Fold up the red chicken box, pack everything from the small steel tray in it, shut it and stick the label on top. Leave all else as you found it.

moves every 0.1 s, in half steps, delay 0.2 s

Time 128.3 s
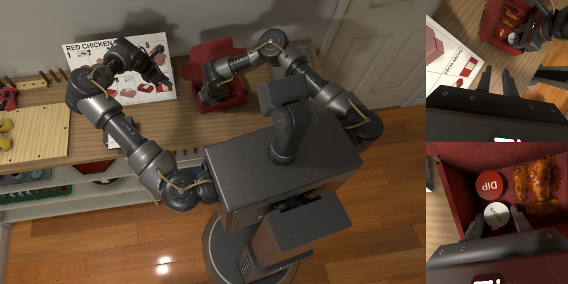C563 R485804453490595529594500534059e543705439 L444766450544589515549491413024e404680379

R525416493492466498500
R544430505492462500500
R564448517491462502487
R577468529491460502500
R584482535493460502500
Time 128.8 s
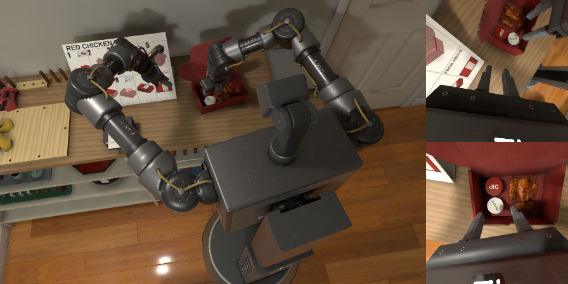C563 R491780453484596522583501555059e559686445 L444766450544589515549491413024e404680379

R584490535495460503500e608484523
R582490534494462505500e604488516
R582490534494462505500e605492510
R584492535496462507500e603496505
R584490535498462508500
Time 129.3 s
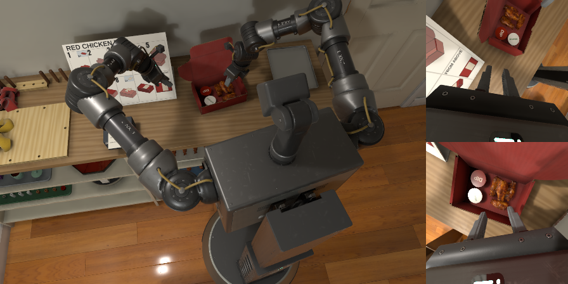C563 R510776460477597511562506578046e581682450 L444766451544589515548491413024e404680379

R583490537498462508500
R582490534497462510500
R578490541499462510500
R565492554501462511500
R539496568501462511500 L504508516500500500522
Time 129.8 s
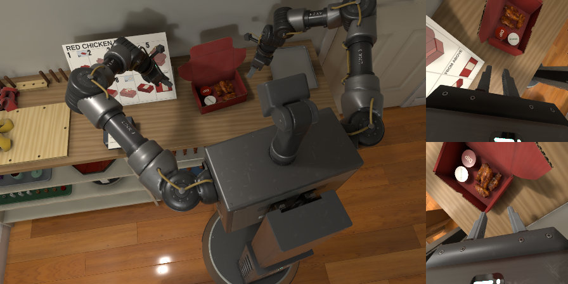C563 R533774470467594498528512595046e610682450 L444766450544589515549491413024e404680379

R503500576500462513500 L509522542
R472504581502462513500 L511534564498500499500
R456508581504464514500 L513538570
R461508562503472511500 L511528555
R479502529 L507512527
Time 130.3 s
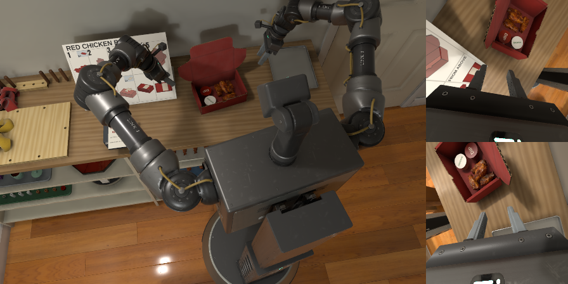C563 R536773489460590486493512599046e601686452 L446771459544589515548490413046e413686389

hold
R501496496 L501496496
hold
R496502501 L503504503
R473514492498500499500 L524514511496500499500
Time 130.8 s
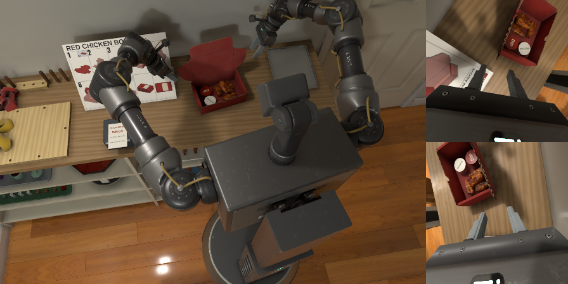C563 R533773495457589483483511598046e595688452 L447773465544589515549490413046e416688392

R449520481494500498500 L543520517494500498500
R449518481 L546518515
R464512487 L532512511498500499500
R483506493 L517504505
hold
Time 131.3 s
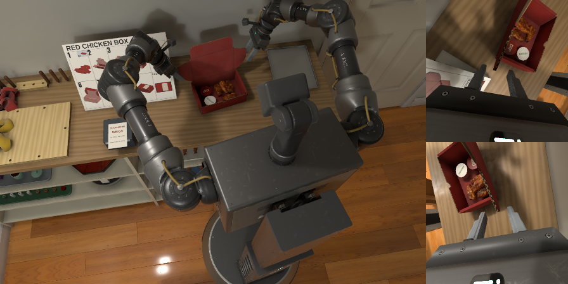C563 R524777492458589481484513598046e588692453 L454777468545589512548488413046e423692396

L502500501
R500500500500500500460 L500500500500500500460
R500500500500500500460 L500500500500500500460
R500500500500500500460 L500500500500500500460
R500498500500500500470 L500500500500500500465
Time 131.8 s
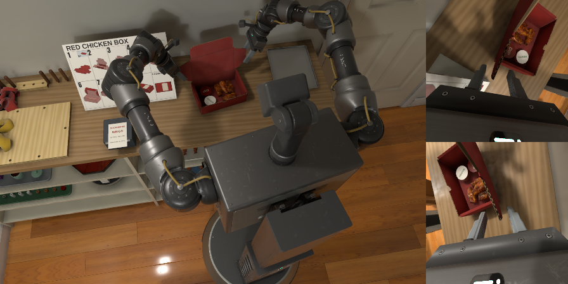C563 R523778491458589481484513598038e588692453 L456778468545589512548487413043e423692397

hold
hold
R501500498500504500500 L501500498501498502500
R502500492504516499500 L502500492503484503500
R503500484509530498500e560500501 L506500485507470506500
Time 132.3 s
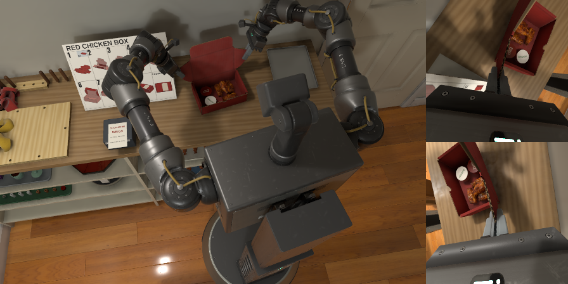C563 R522778491458589481484513598002e588692453 L456778468545589512548487413002e423692397

R502498480507538498500 L509498484505462506500
R501498482503540497500 L510498486501460504500
R498498485501540498500 L511498491499460504500
R498500487501538496500 L511500491499462504500
R496498484501540496500 L512498489499462504500
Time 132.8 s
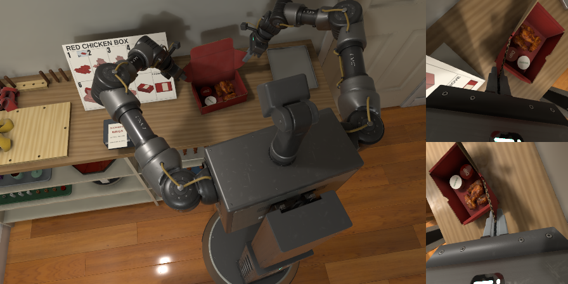C563 R523777488457590498512508599002e601692452 L458777465535590526571492430002e415690391

R494498484501540496500 L514500489497460503500
R494500484501538496500 L515500492497460503500e509492505
R494500486501538496500 L515500492499462504500e514490508
R492500485501538496500 L516500494499462504500
R490500485499538496500 L516500494497462503500
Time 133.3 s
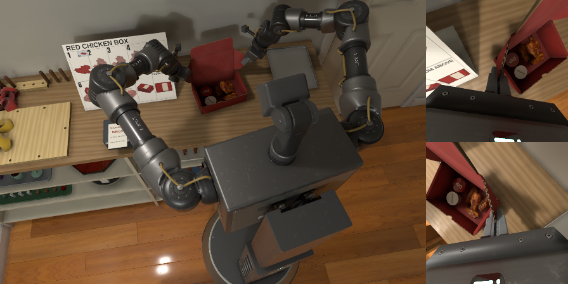C563 R522777484461591514546506589002e602692452 L461777463522591535591494459002e415689391

R489500486499538496500 L516500496497462503500
R489500486501538496500 L516500496499462504500
R490502485505538497500 L518502495503462505500
R490504483510538501500 L519504493507462504500
R490504483512532501500 L519504491511468505500
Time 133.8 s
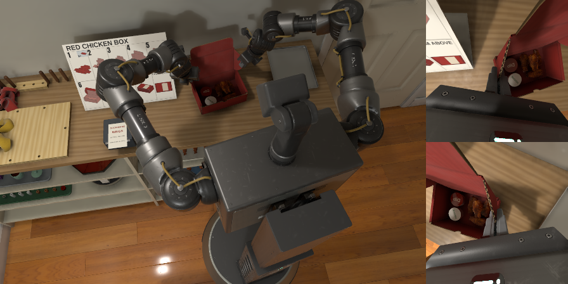C563 R519777481471592527574503567002e595691453 L465777462506592540600497493002e422689395

R492506483512526503500 L515506490512474503500
R494506484513524504500 L515506490513476504500
R494506484513522504500e465500498 L515506492513478504500
R494506484513520506500e463498498 L513508491513480504500
R496508486515518506500e463504498 L513508491515482504500
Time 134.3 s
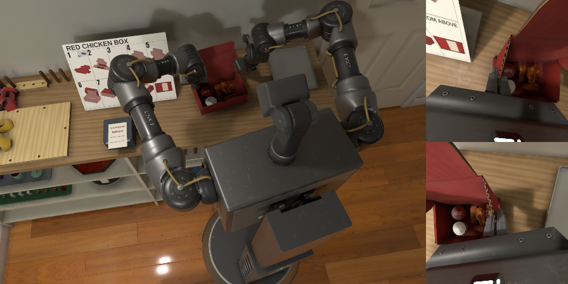C563 R518778477478587543588500547002e589692453 L469778460491587548598500518002e428690399

R496508486515516506500e465512498 L511510491516484503500
R498510487517514507500e463516498 L511510491518486503500
R500514487521510508500 L510514488523488507500
R502516486526506510500 L508518488529492508500
R504518487531504509500e443520490 L506520487530498511500e553530520
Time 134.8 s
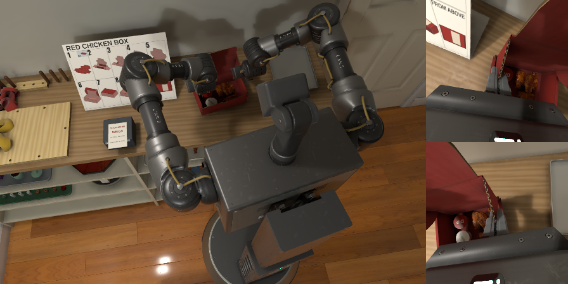C563 R517780474481579558595500531002e580694452 L471780458479579558594500534002e436692403

R503520488531502509500e427514485 L505520489530502511500e565522519
R503516490527496506500e438516484 L503518490524504511500e564514515
R504512495520492502500e454514487 L500514492518506509500e546514513
R502508499510494501500e471504494 L500510494508506507500
R500504500504498499500e487500496
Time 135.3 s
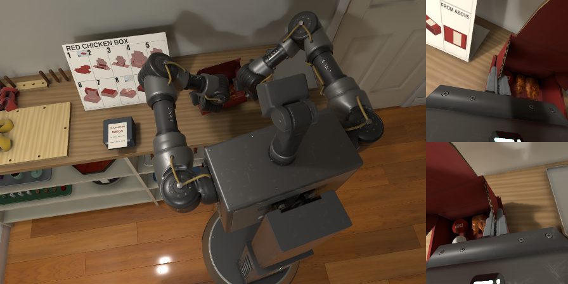C563 R518784470475559577595501530002e565700449 L473784455472558576593498536002e452699408

hold
hold
L502504501500500500500
hold
hold
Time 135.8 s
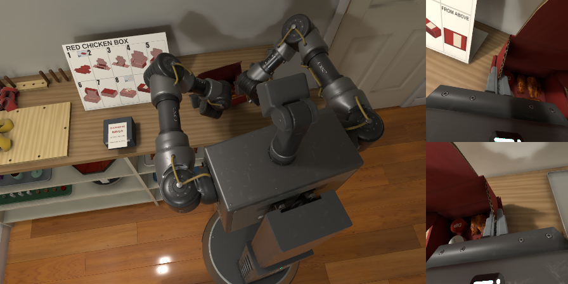C563 R518785470473556579595501532002e563700448 L472784455472555578594499534002e453699408

hold
R500500500498500499520
hold
hold
hold
R509496476495498496500e479484494
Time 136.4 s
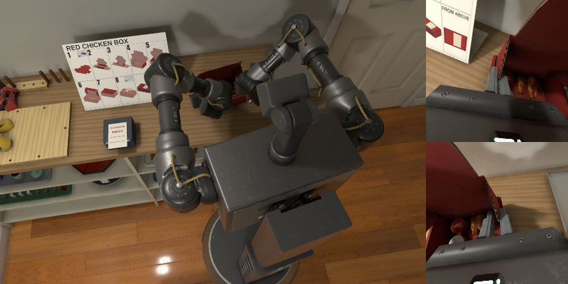C563 R518785470473556578595501532022e563700448 L473784455472555578594499534002e453699408

R522490433483498493500e447446476
R536482427478502498500e466438482
R543476460477514508500
R548476493477522516500
R550476508476526518500
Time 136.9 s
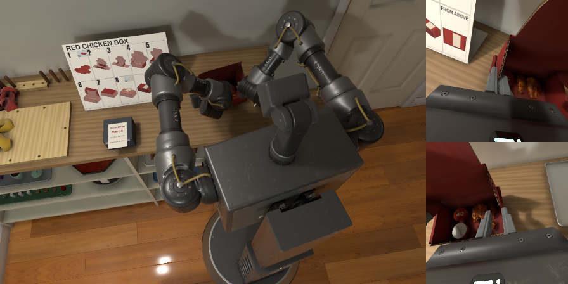C563 R521783461474563573595502532022e557692446 L473785455472555579594499534002e453700408

R548476508478526519500
R544474507478526519500
R539472509478526519500
R535470514478528519500
R530468519478528517540
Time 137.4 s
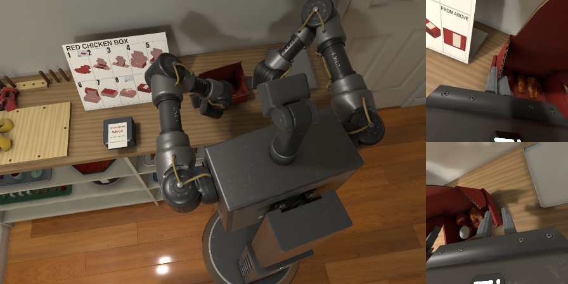C563 R534776461478574563597523506022e583682451 L473785455472555579594500534002e453700408

R520464525478528517540
R508462529480528517540
R499466531481530515534
R494468534480530513500
R488468534480530513500e511476491
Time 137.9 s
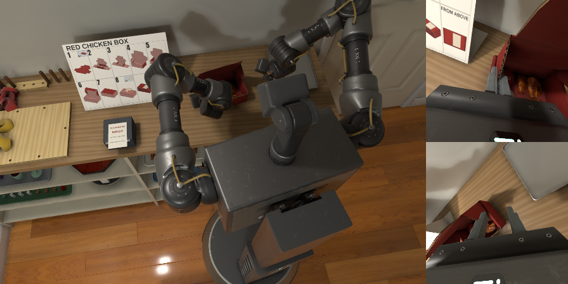C563 R540767467481582554590536477058e601676449 L473785455472555579594500534002e453700408

R486466533482532513500
R484468533482532511500
R482468532482532511500
R480470532480532511500
R476470531483532510500
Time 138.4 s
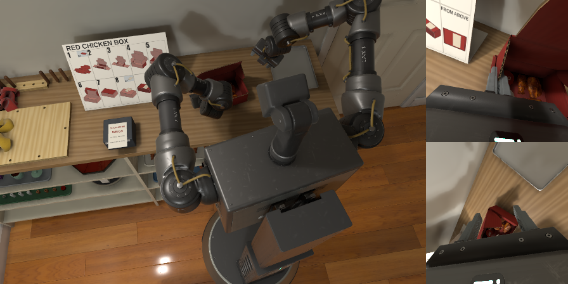C563 R537759475485589544575539446070e602671448 L473785455472555579594500534002e453700408

R473474528483534510500
R466476523483534508500
R460480517483534508500
R454486509484534506500
R452492501484534506500e437496496
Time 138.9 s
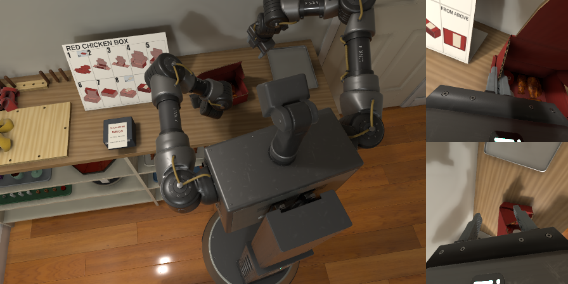C563 R530752483489594532552533421070e592670447 L473785455472555579594500534002e453700408

R461496497488526505500e448492493
R480498498495514503500
hold
R499500502500500500500
hold
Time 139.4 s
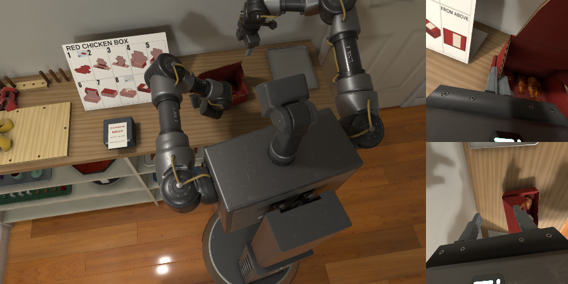C563 R521750483492597525532526409070e583669446 L473785455472555579594500534002e453700408

R500500500
R497500497
R472500488
R444502477
R427502470
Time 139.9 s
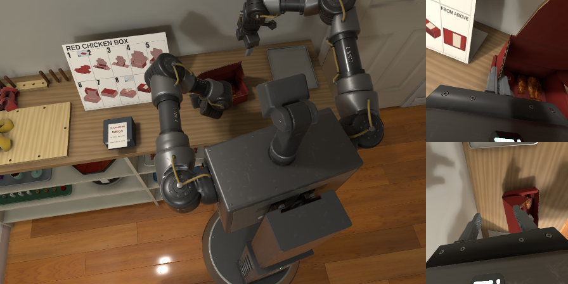C563 R520750483492597525532526409070e580669446 L473785455472555579594500534002e453700408

R430502469
R459506469
R492514471
R511522470
R515532469e517506507
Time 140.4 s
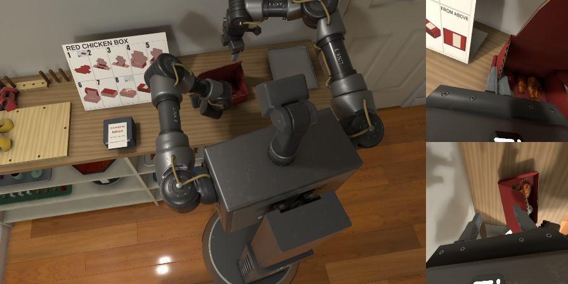C563 R506751475492597525532526409070e570670444 L473785455472555579594500534002e453700408

R513540470
R512548474498500499491
R509562482492500498500
R508570488489498495476 L498500499
R502566499487500494500
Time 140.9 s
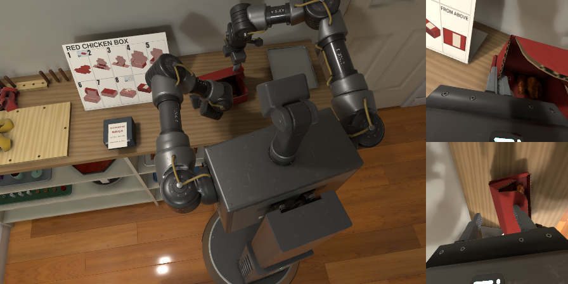C563 R508758469492597525532526409069e572673446 L473785455472554579594499534002e454700409

R500556508487500494491
R496542513489500495500
R495530517491500495500
R496520513494500498500
hold
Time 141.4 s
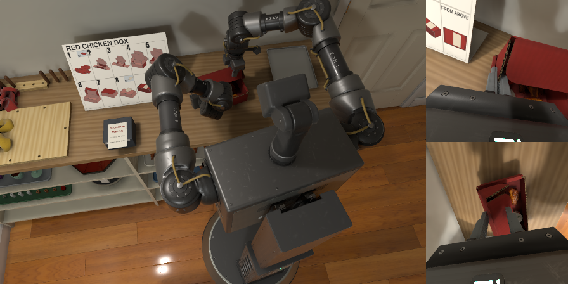C563 R509771469496599514533514407038e567683447 L473785455471555578594500534002e453700409

R501510502
hold
hold
L502498501501502498520
hold
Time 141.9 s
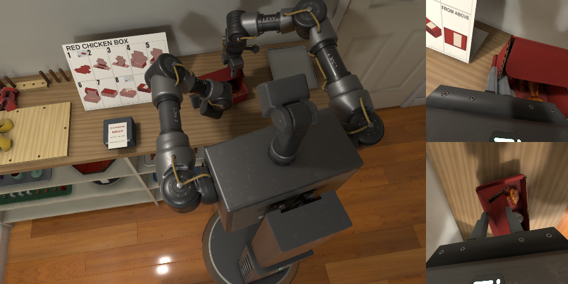C563 R508773470496599512533513406038e567684448 L472785455471555578594500534002e453700409

hold
hold
L509498478494500498500e516480503
L523490436483502495500e549444504
L506478414479504494500e547412497
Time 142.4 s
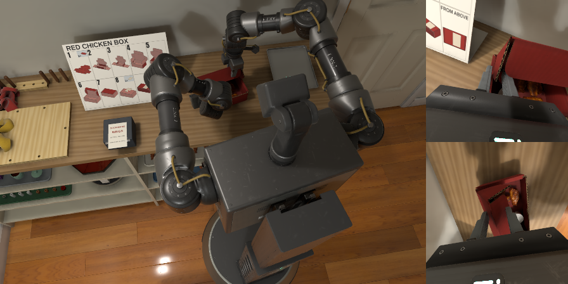C563 R508773470496599512533513406038e567683448 L473785453472557578594500534022e454698409

L457472419480502496500e496410484
L416460432485498496500e433418472
L400462437487498496500e384442462
R499508498508500500500 L407472440491498487508e354472449
R503518488521500506500 L425488443498494477500e339496437
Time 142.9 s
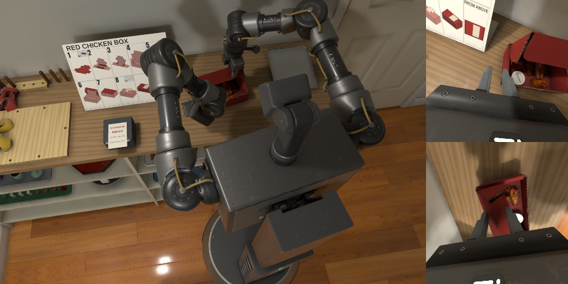C563 R509773470496599512533512406038e567684448 L462777434476569569595500532022e447679404

R508524481530500511500 L442500448505490468500e330524419
R508524481532500511500 L451502452507490469500e323542394
R507522483530500511500 L455502456507492469500e313564362
R504524485528500510500 L457502456506492471500e322592325
R504524485528500510500 L457500456506492471500e342608298
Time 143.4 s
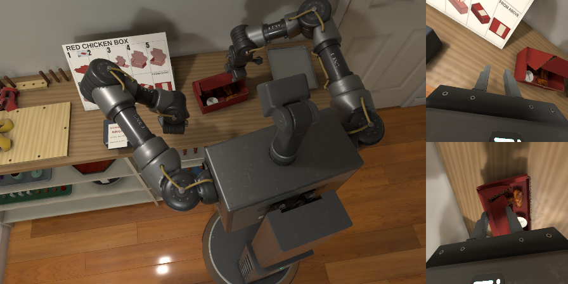C563 R510777466488593535531537412038e571685449 L447775421489571569589477538030e404685381

R504524487528500510500 L455498456506492471500
R506528487532500511500 L449498452508492467500
R506532487536500513500e453534490 L444496448510492465500
R505532489536500513500 L440494447511490464500
R505526491 L442496450511490464500
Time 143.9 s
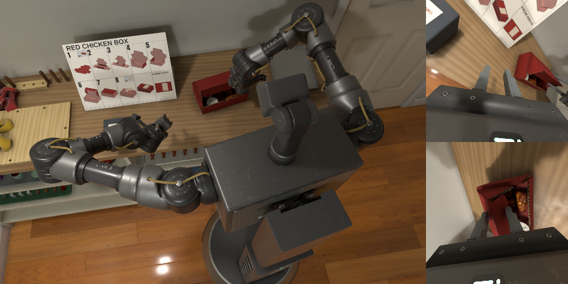C563 R511783463481580557526560425038e568690449 L436776410501569572578454543030e379705339

R505516491492498498500 L444498450511492464500
R505508491472498490500 L444496450511492464500
R505504491462500487500 L445496446509490463500
R505504489460500486506 L445498446509490463500
R506504487460500486500 L442498448508490465500
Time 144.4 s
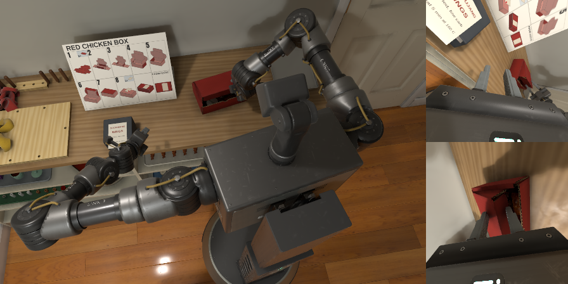C563 R512787460481582555527558423039e566694449 L419775395516559579552427544030e379707289

R505506483460500486521 L440500449508490465500
R508504481460500486500e512490501 L442504450509490463500e525490443
R508508479465500490511 L441508454509490463500
R508516479477500493500 L439516459509490463500
R504522485488500497500 L442528477506490464500
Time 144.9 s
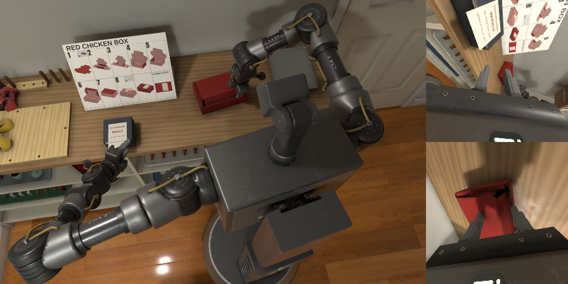C563 R513788456492597525533526409071e571691450 L404775381526546585521411541030e386703272

R505524491 L452546501506490464500
R503522497 L469544512506492473500
R502518499 L487526509
R502512499
L502498499
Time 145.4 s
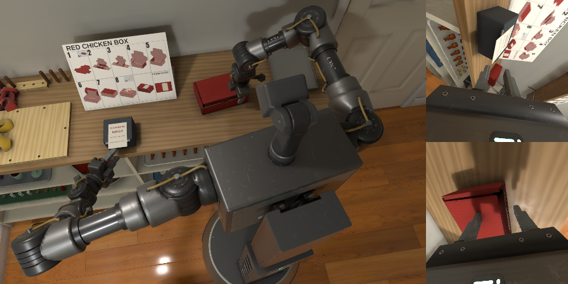C563 R514793454493598520533521408070e571695450 L394784380530534589495407537030e382707281

L502498499500500500500
hold
hold
hold
L496520522
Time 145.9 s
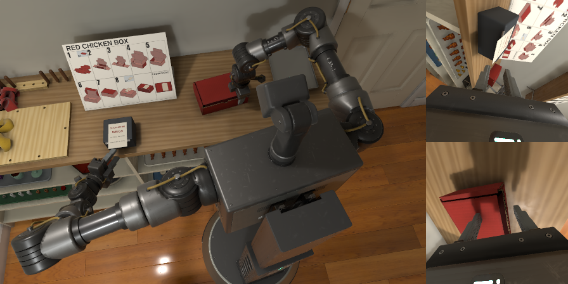C563 R514793453493598520533521408070e571695450 L394783379530534589495407537030e382707281

L492538541
L493536554
L494520550
R499502502 L495506538
L498500522
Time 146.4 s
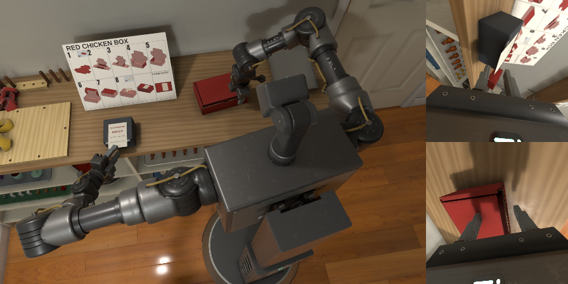C563 R514794453493598520533521408070e571695450 L392790389530534589495407537030e379712292

L499498510
hold
hold
L500500500500500500470
hold
hold
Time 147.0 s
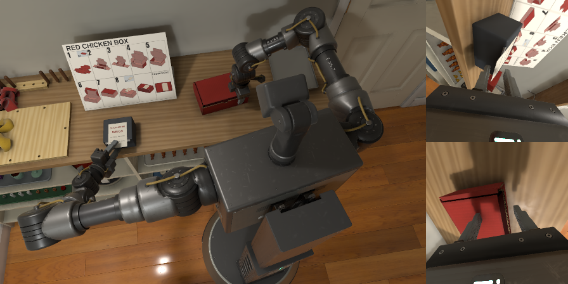C563 R514794453493598520533521408070e571696450 L392790392530534589495407537030e378713295

hold
hold
hold
hold
hold
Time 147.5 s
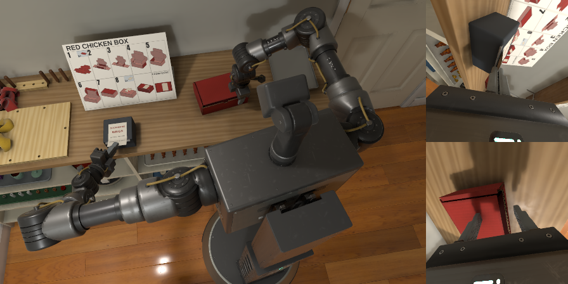C563 R514794453493598520533521408070e571696450 L392788392530532590495407535000e378712295

R499472502 L501500498
R502448507500502500460 L501488496
R518462532498502501460 L502470494
R535490560494502505460 L503454490
R546486578494502507500 L503442488
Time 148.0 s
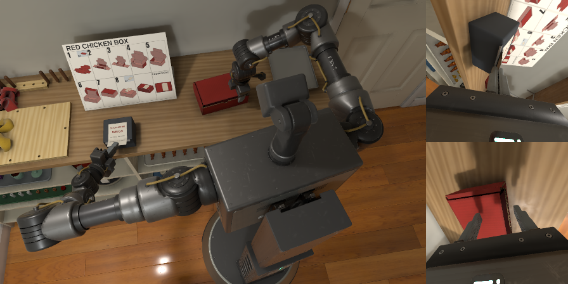C563 R515787455493598520532521408070e574691451 L392787392530533589495407536000e379711291

R547462582494502507460 L510438488
R547446582496502507460e560468501 L528432489500498500500
R541446574496504507500e551468498 L550432494e516476453
R528466548 L575450516500498500500
R513488520 L591476539500498500500
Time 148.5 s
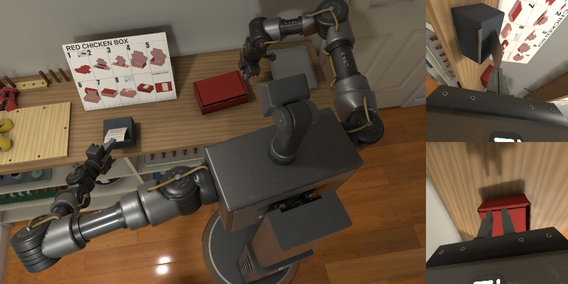C563 R526779475488598515530518406005e590687452 L396771389529534590494407537000e384705278

R501502504 L594494557500496500500
L593502560
L593504558500496500500
L594502555
L594500555500496500500
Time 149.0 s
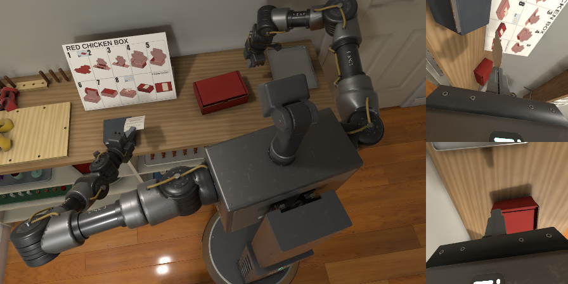C563 R528777479487598514528517406000e591686452 L419767401526534590494407537000e379709292

L596500557501496498500
L593502558500496500500e502552623
L593504558500496500500e511556628
L591502558e524560626
L594502557500496500500e537570623
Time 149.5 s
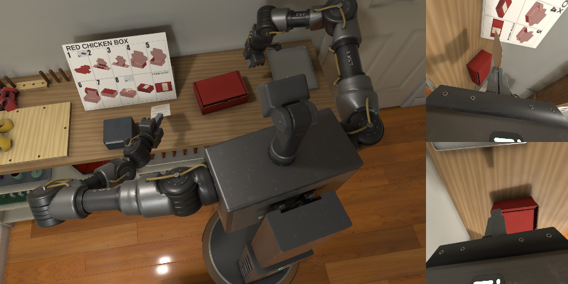C563 R528776479487598514528517406000e591686452 L443767416523534591492407537000e378722321

L593500558e552572621
L595502559500496500500e562574616
L591502560500496500500e571570606
L593506560500496500500e580566603
L588506561502496501500e585556594
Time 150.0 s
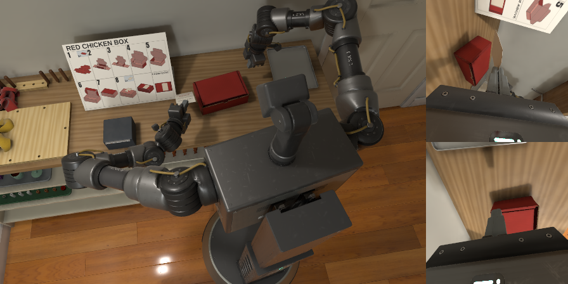C563 R528776479487598514528517406000e591686452 L467768431520534592491407536000e391740352

L590508564502496501500
L587508565500496500500
L587510567500496500500
L587510567500496500500e586514571
L580510561e580508561
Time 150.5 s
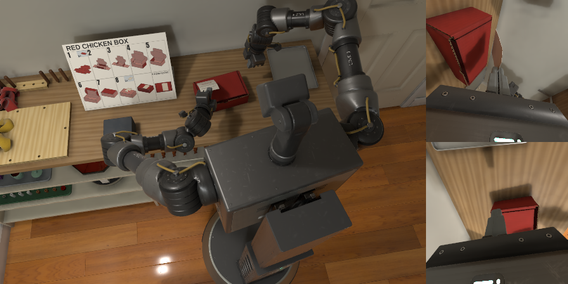C563 R528776479487598514528517406000e591686452 L490770448517534593490407536000e414751374

L549506539500498500500
L519502514
hold
hold
hold
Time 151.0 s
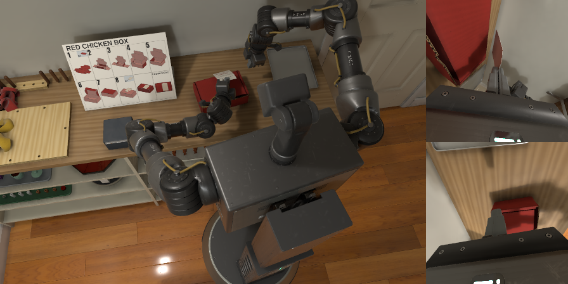C563 R528777479487598514528517406000e591686452 L504772458515534593489407536000e425753382

L499500502
hold
R502500501
hold
hold
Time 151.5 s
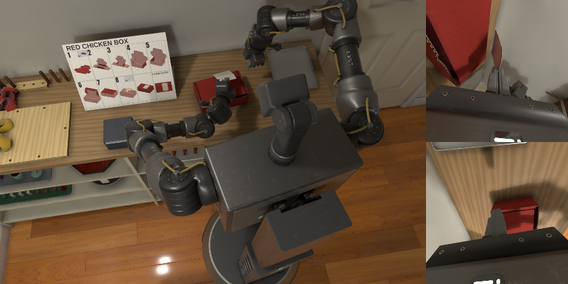C563 R528777479487598514528517406000e591686452 L504772458515534593489407536000e425752382

hold
R471510498500498500500 L501522496
R441520495502498501500 L502540494500498500500
R422520490 L500546492
R422514488502500501500 L500540492
